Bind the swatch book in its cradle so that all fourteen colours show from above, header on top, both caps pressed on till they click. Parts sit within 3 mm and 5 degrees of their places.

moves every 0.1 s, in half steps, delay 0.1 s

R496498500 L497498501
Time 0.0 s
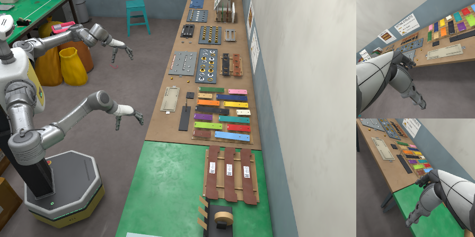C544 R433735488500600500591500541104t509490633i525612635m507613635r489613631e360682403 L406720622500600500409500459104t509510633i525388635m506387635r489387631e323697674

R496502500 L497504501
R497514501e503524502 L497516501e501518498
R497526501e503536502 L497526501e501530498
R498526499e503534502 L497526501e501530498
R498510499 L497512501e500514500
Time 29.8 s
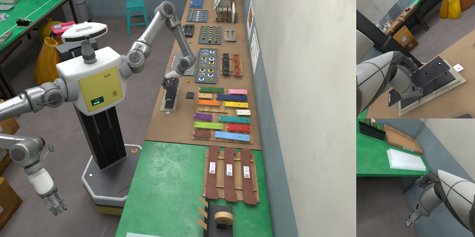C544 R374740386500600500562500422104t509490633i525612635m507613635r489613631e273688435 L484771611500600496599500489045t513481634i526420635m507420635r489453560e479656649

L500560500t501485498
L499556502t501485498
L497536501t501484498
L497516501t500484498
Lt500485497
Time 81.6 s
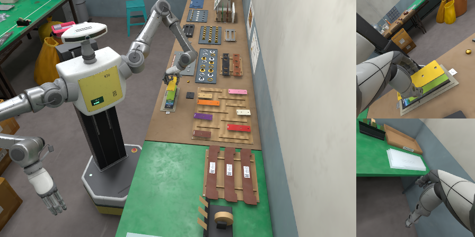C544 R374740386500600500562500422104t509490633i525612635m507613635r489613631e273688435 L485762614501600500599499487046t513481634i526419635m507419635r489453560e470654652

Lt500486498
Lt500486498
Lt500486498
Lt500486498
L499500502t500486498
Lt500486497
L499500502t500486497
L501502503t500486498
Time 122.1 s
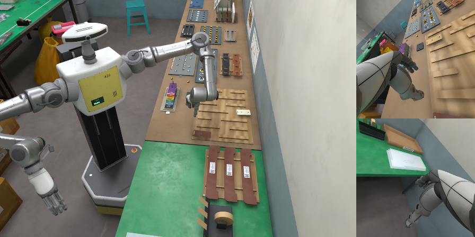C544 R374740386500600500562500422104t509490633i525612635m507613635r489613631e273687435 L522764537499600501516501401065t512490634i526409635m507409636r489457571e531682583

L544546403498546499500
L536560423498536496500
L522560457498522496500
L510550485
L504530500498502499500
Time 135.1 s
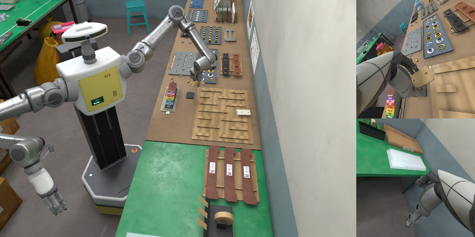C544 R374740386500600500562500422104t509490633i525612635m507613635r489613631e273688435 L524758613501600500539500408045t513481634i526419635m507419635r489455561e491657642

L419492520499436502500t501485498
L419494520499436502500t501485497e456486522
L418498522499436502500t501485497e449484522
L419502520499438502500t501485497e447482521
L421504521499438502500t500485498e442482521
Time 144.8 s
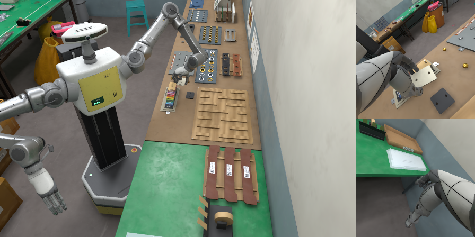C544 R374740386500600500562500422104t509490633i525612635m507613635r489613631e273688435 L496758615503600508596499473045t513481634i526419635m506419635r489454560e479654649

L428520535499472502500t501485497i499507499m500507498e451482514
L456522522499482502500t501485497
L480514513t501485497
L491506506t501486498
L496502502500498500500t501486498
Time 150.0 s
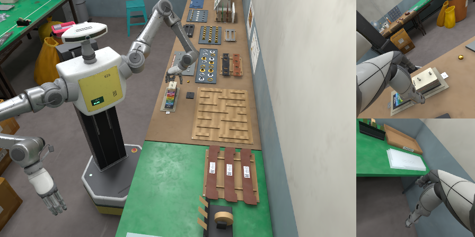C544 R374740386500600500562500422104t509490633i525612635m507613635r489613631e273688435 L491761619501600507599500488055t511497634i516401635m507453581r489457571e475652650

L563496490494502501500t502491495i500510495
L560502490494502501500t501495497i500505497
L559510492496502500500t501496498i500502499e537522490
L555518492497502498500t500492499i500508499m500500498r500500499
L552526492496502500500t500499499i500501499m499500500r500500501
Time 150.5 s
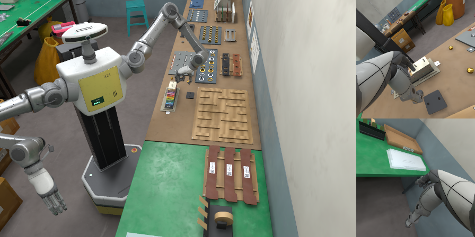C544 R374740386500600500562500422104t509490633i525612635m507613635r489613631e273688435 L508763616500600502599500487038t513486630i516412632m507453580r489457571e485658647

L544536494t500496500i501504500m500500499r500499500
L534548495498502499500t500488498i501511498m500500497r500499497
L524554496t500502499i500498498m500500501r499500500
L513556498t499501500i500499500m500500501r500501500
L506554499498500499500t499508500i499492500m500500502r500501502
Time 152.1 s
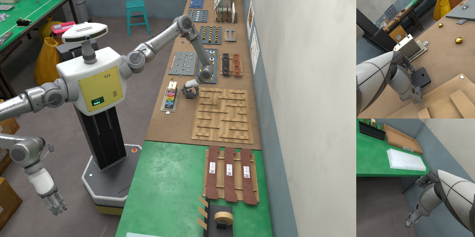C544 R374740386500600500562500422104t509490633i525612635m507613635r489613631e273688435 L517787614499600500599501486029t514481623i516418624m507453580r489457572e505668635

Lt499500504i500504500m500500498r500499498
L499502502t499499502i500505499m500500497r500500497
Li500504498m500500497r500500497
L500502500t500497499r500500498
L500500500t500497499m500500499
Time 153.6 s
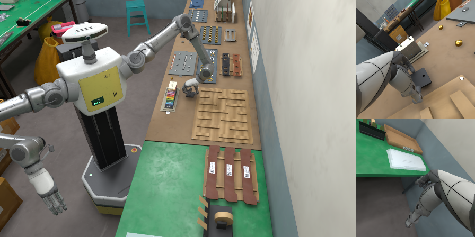C544 R374740386500600500562500422104t509490633i525612635m507613635r489613631e273688435 L517782614499600500599501486028t514481623i517420624m507453575r489456566e501666637

L481400507t501490498m500500498r500500499e431466547
L461384513t501489498i502511497r500500498
L426402527503498499500t501488497i502512496
L397434540506496499500t501487497i502513496m500500499
L388470543506496501500t501486497i502514496e403464531
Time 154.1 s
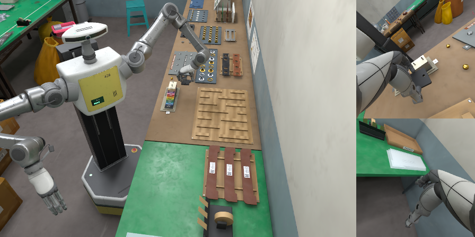C544 R374740386500600500562500422104t509490633i525612635m507613635r489613631e273688435 L503758619501600502599499487028t514481623i517420624m507453573r489455564e477654650

L396498539506496501500t501485497m500499498r500499499e423476521
L426520527t501485497i502516495e462486507
L459528517t501484496r500499499e499488494
L480522509t501483496i502517494m500500499r500500499e515488488
L492510505t501482496i503518494r500500499e511490490
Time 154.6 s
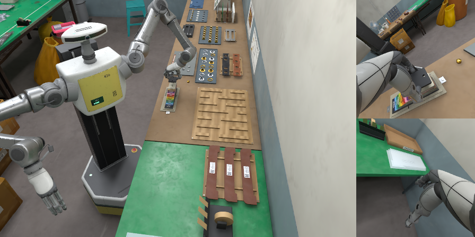C544 R374740386500600500562500422104t509490633i525612635m507613635r489613631e273688435 L486762625501600505599500488029t514481623i517420624m507452571r489454563e468649651

Lt501481495m500500499r500500499e507494493
Lt501480495i503519493m500500499r500500499
Lt502480495i503520493m500500498r500499499
Lt502479494i503521492r500499499
L498500499502500501500t502479494
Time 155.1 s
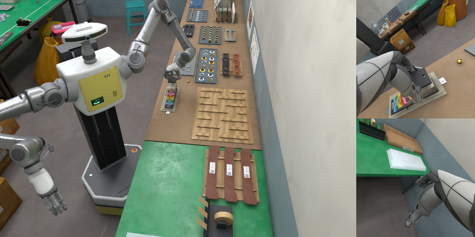C544 R374740386500600500562500422104t509490633i525612635m507613635r489613631e273688435 L486762626501600505599500489029t514481623i517420624m507452568r489453561e468649650

L498504496504498500500t502479495r500500499
L500508493510498499500t502479495
L500510496t502479495
L498510499t502479494
L499510502t502479494
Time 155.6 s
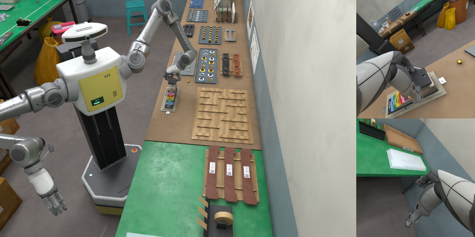C544 R374740386500600500562500422104t509490633i525612635m507613635r489613631e273688435 L486764624501600510599500490029t514481623i517420624m507452568r489453560e473650649

L499510502t502479495
L499512502t502479495
L499516502t502479495m500499499
L499514502t502479495
L499510502t502479495
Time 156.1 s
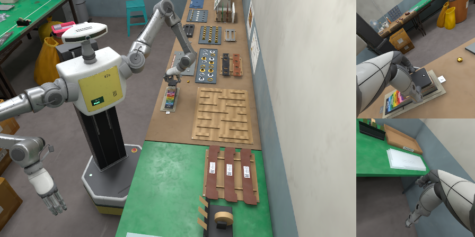C544 R374740386500600500562500422104t509490633i525612635m507613635r489613631e273688435 L486768624500600510599501489029t514481623i517420624m507451567r489453560e476651648

L497508501t502479494
L497506501t502479494
Lt502479495
L499500502t502479495
Lt502479495
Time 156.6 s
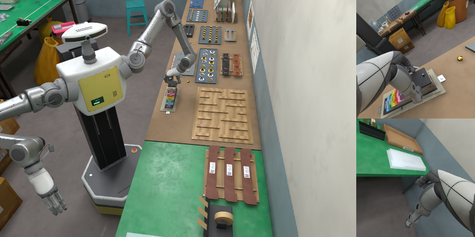C544 R374740386500600500562500422104t509490633i525612635m507613635r489613631e273688435 L486769624501600510599500489029t514481623i517420624m507451567r489453560e478652648

Lt502479495
Lt502484497i502516495
Lt500495499i500506499
Lt500501500i500499500
Lt500501501
Li500498500
Lt499503503i499495502m500501503r500501503
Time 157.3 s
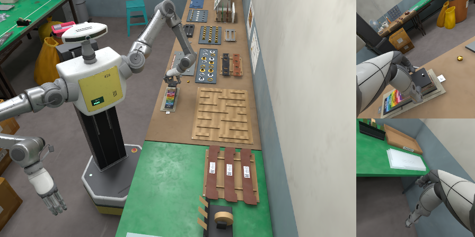C544 R374740386500600500562500422104t509490633i525612635m507613635r489613631e273688435 L486769625501600510599500489030t514481624i517419624m507451567r489453560e478652648

Lt499503502m500502507r500502506
Lt500501500m500502508r500503507
L499496502m500501508r500501506
L497478508t500500499r500501504
L497460524m500500504r500500503e452482513
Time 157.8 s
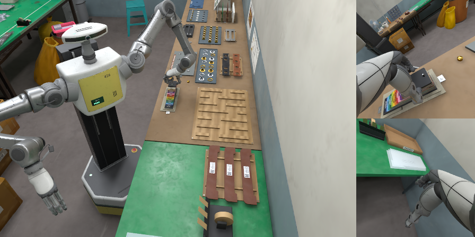C544 R374740386500600500562500422104t509490633i525612635m507613635r489613631e273688435 L486769625501600510599500489033t514483625i516414626m507454577r489456569e476651648

L494462562496502500500e439472511
L490478600493502500500e454454490
L489494620492502502500e490448468
L492508622493502500500e522460462
L494530616493502500500e552486466
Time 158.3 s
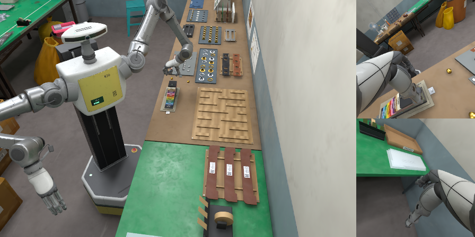C544 R374740386500600500562500422104t509490633i525612635m507613635r489613631e273688435 L484762643500600505599501488034t514484625i516414626m507453580r489456571e467642647

L493550602496502500500e574516473
L495570572498502499500e586540478
L497578543498502499500e589554482
L497568520e572552486
L496548507e548538487
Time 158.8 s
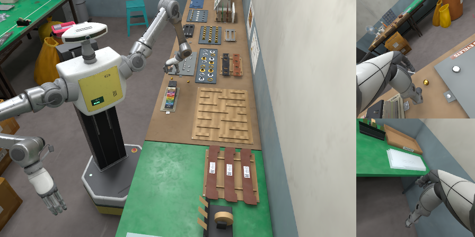C544 R374740386500600500562500422104t509490633i525612635m507613635r489613631e273688435 L483779666499600500599501487034t514484625i516414626m507453580r489456571e489650639

L496526500e527522491
L497510498e513508494
L498502499
hold
hold
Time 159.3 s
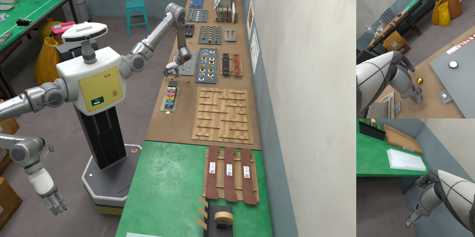C544 R374740386500600500562500422104t509490633i525612635m507613635r489613631e273688435 L483784667500600500599500487034t514484625i516414626m507453580r489456571e493653638

L499504502500498500500t501497497i500504497
L499510502t501496497i500505497
L499516502t501496498i501505498e515514495
L499518502i500505500e518516494
L499514502i500505500e514514497
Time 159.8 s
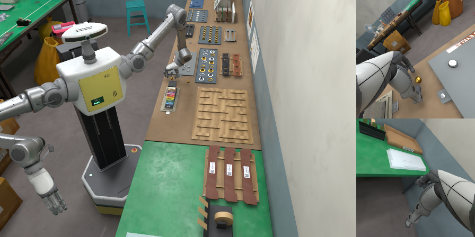C544 R374740386500600500562500422104t509490633i525612635m507613635r489613631e273688435 L483786667500600500599500488027t515480622i517420623m507453580r489456571e495655638

L499510502t500498500i500505500
L497508501t500498500i500505500
Lt501496500i501505500
Lt501496500i501505500
Lt501495500i501505500
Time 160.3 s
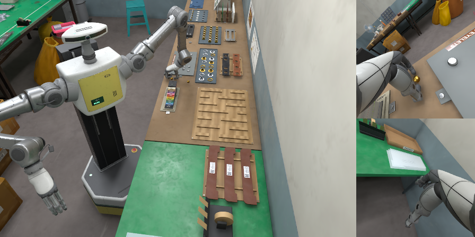C544 R374740386500600500562500422104t509490633i525612635m507613635r489613631e273688435 L483789667500600500599500488018t515475622i518429623m507453580r489456571e497658637

Lt501495500i500504500
Lt501496500i500504500
Lt501496500i500504500
Lt501496500i501504500
Lt501496500i501504500
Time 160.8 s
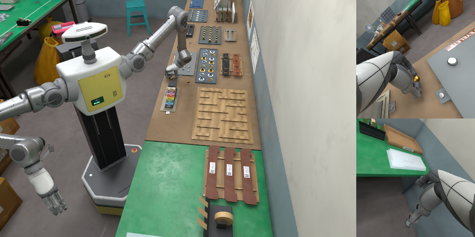C544 R374740386500600500562500422104t509490633i525612635m507613635r489613631e273688435 L483789667500600500599500488009t516469622i518434623m507454580r489456571e497658637

Lt500496500i500504500
L499498502t500499500i500501500
L499490502t500496499i500504498m500499498r500500499e501492494
L498462499t500493497i501507496m500500496r500500497
L498428496t500492497i501508496
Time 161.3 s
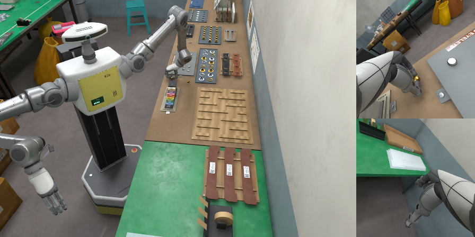C544 R374740386500600500562500422104t509490633i525612635m507613635r489613631e273688435 L483785667500600500599500488006t517466622i519437623m507453578r489456570e496655636

L498400480t500492498m500500497r500500497
L498388458t500492498m500500497r500500497
L500406425t500492498m500500497r500500497
L503434393t500492498m500500497r500499497
L506464377t500492498m500500497r500499497
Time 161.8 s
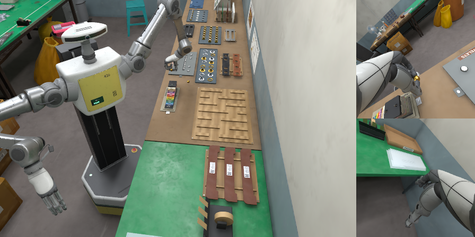C544 R374740386500600500562500422104t509490633i525612635m507613635r489613631e273688435 L483761651500600501599500487005t517466622i519437623m507453573r489456565e483632628

L506486374
L504502380497500501500t500492498m500500497r500499497e501498494
L503512393t500492498m500499497e511512505
L502522426t500492498r500499498
L500528458t500492497m500499499r500499499
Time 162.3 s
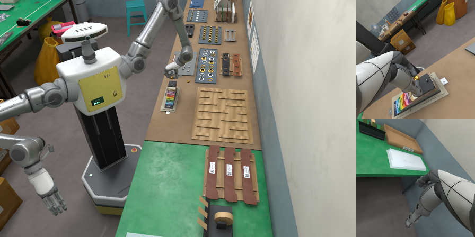C544 R374740386500600500562500422104t509490633i525612635m507613635r489613631e273688435 L485762622500600501599500487005t517466622i519437623m507452568r489454561e485632625

L500522481t500492497m500499499
L500510493t500492498
Lt500493498
Lt500492498
Lt500492498
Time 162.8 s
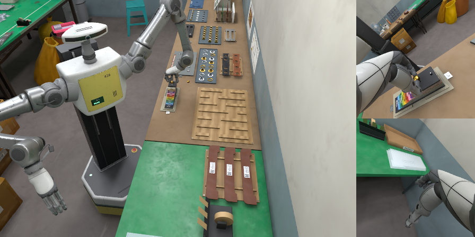C544 R374740386500600500562500422104t509490633i525612635m507613635r489613631e273688435 L485765620500600500599500487006t517466622i519437623m507451567r489454560e488634626

Lt500492498
L499500502t500492498
L497506501t500492497
L496514500t500492497
L497516501t500492497
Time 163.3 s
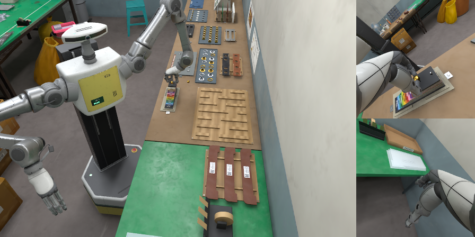C544 R374740386500600500562500422104t509490633i525612635m507613635r489613631e273688435 L485766619500600500599500487005t517466622i519437623m507451567r489454560e489636626

L499512502t500492498
L499510502t499493498
L497508501t499493498
Lt499492498
L499500502t499492498
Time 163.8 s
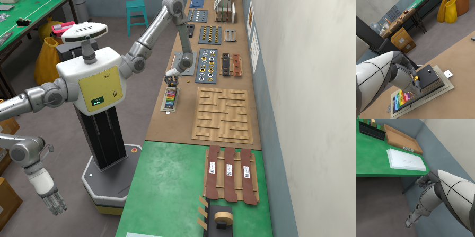C544 R374740386500600500562500422104t509490633i525612635m507613635r489613631e273688435 L485769619500600500599500487006t517466622i519437623m507451567r489454560e491638627

L499500502t499492498
Lt499492497
Lt499492497
Lt499492498
Lt500494499i501506498
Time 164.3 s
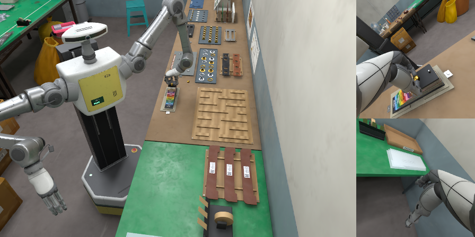C544 R374740386500600500562500422104t509490633i525612635m507613635r489613631e273688435 L485769619500600500599500487006t517466621i519437623m507451567r489454560e491638627

Lt500498500i500502500
Lt500500499i500499500
Lt500501500
hold
Lt500501500i500499500
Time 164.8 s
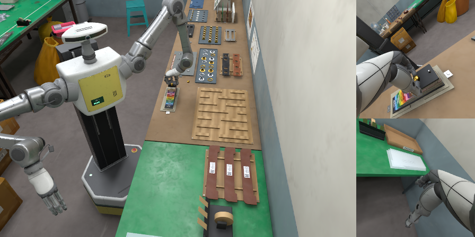C544 R374740386500600500562500422104t509490633i525612635m507613635r489613631e273688435 L485769619500600500599500487008t517467622i519435623m507451567r489454560e491638627

Lt500503500i500497500
Lt499504500i499495500
Lm500501502r500501502
Lt500501500i499496500m500501506r500502505
L499496502m500501506r500503507
L499486502m500500507r500502507
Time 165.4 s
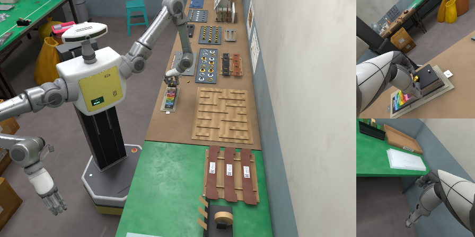C544 R374740386500600500562500422104t509490633i525612635m507613635r489613631e273688435 L485769619500600500599500487014t516471622i518429623m507453572r489455564e491638627

L499476502m500500506r500501505
L500478500m500500505r500500503
L501486498r500500502
L500492500m500500502
hold
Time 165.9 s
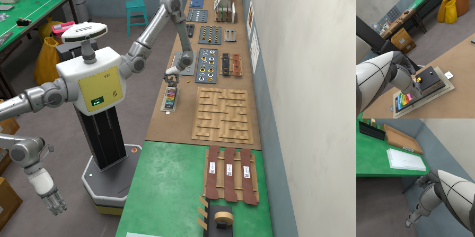C544 R374740386500600500562500422104t509490633i525612635m507613635r489613631e273688435 L485764619500600500599500487014t516471622i518428623m507453579r489457571e488634625

hold
L499500502
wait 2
Lt500497500i500503500
Lt501496501i501504501
Lt501496500
Lt501495500i501505500
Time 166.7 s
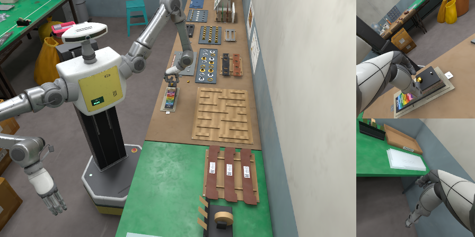C544 R374740386500600500562500422104t509490633i525612635m507613635r489613631e273688435 L485764619500600500599500487010t517468622i518431624m507453580r489457571e488634625

Lt501495500i500505500
Lt501495500i500505500
Lt501495500i500505500
Lt501495500i501505500
Lt501495500i501505500
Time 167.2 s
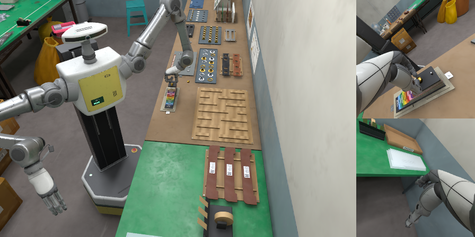C544 R374740386500600500562500422104t509490633i525612635m507613635r489613631e273688435 L485764619500600500599500487000t518460622i519438624m507453580r489457571e488634625

Lt501495500i501505499
L499502502t500499500i500501499
L497510501t500495498i500506497m500500499r500499499
L498514499t501489495i502512494m500500496r500500497
L500516500t502482492i504517490r500500497
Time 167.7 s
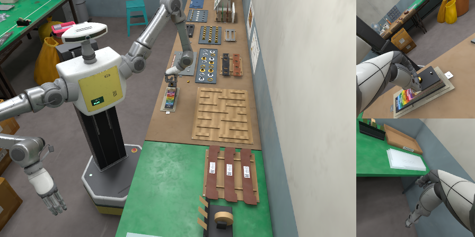C544 R374740386500600500562500422104t509490633i525612635m507613635r489613631e273688435 L485765619500600500599500487000t519456622i519443623m507453580r489457571e488635626

L503518502t502482492i504517490m500500497r500500497
L504520500t502482492m500500497r500500497
Lt501483493i503516492m500500497r500500497
L506518501t501483493m500500497r500499497
Lt502483493m500500497r500499497
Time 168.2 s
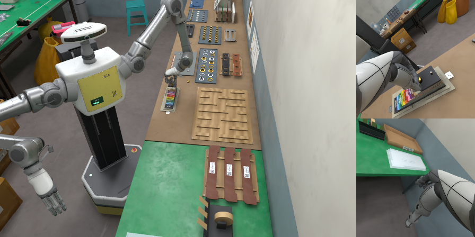C544 R373741385500600500562500422104t509490633i525612635m507613635r489613631e273688435 L484766619500600501599500488000t519455620i520445621m507453574r489457565e489636626

Lt499503502i499497503m499500507r500500507
Lt500500502i499500503
L506512501t498507502i498492503
L506502501t498511502i498488503m500500502
L504490500t498514502i498485503
